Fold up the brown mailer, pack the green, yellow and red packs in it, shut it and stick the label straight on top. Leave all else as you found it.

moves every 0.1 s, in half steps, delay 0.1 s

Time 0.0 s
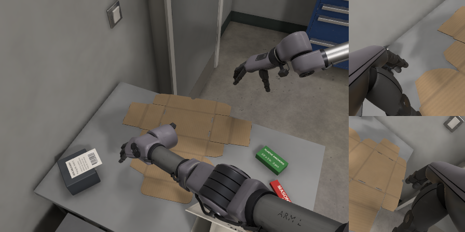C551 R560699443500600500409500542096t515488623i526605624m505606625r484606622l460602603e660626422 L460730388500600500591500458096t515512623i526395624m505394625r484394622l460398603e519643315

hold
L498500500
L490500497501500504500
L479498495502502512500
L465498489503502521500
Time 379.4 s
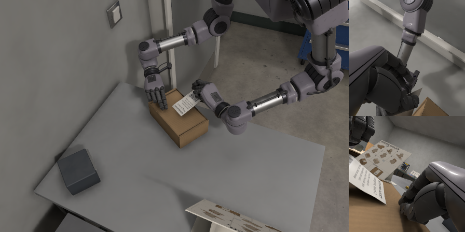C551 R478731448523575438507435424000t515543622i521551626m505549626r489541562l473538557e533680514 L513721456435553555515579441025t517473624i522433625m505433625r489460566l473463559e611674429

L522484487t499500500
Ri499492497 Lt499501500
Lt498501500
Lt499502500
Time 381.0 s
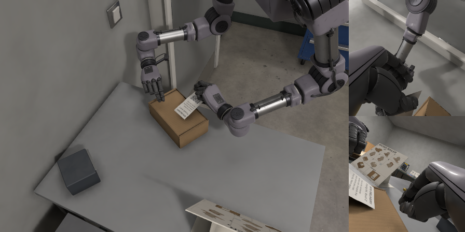C551 R475722451523576439507436424000t515544623i521552626m505549625r489541562l473538557e534680517 L512721454435552555515580441027t515475624i522433625m505433625r489460566l473463559e613673425

Rt501508498m500496498r500500497l500500498 L475514504
Rt500499500i500496499m500500499l500500498 L471512504
Ri500497499r500501498 L467510503t501500500
Rt500498500m500500499r500501500 L465510503
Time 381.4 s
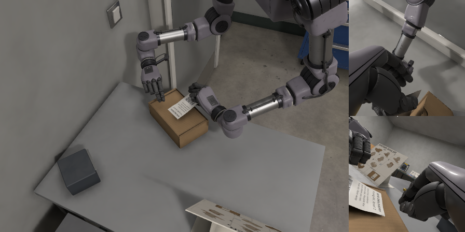C551 R475722451523576439507436424000t515544623i521553626m505550625r488541560l473538555e534680517 L507724455435553555515580441027t515474624i522433625m505433625r489460566l473463559e607676426

Rt500500499r500500501 L471508502
Rm500499500
Rl500500501
L502500500
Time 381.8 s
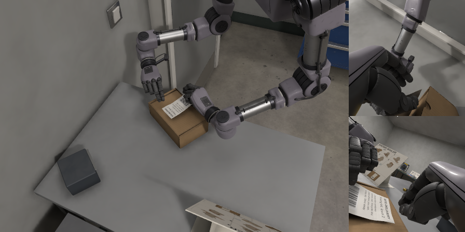C551 R475722451523576439507436424000t514541623i521550625m505550625r488541560l473538554e534680517 L502726455435553555515580441027t515475624i522433625m505433625r489460566l473463559e602678426

Lt500500501
Rt500502499
Rm500499499
Lt499500500
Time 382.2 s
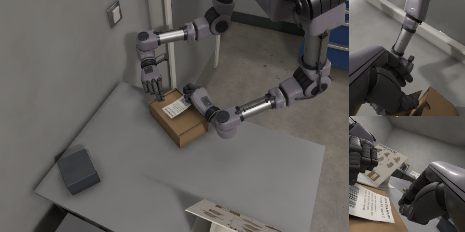C551 R475722451523576439507436424000t514540623i521550625m505549625r488541560l473538555e534680517 L502726455435553555515580441027t515475625i522433625m505433625r489460566l473463559e602677426

Ri500501500
Rm500499500 L496502501500498500500
L485504504500494500500
L479504505500492500500
